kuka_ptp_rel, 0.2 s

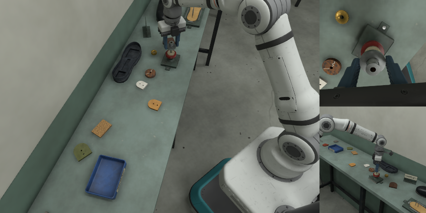R joints 0 40 73 0 68 18, 700 0 102, -1 0 -100, -31 -95 1, 45. Torso joints 444. Camera 105 509 736, 46 -33 -82, -60 -80 -1

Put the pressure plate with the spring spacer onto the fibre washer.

PTP_REL {A1 0.00, A2 0.44, A3 0.40, A4 0.00, A5 -0.82, A6 0.00}
GRIP(40.8)
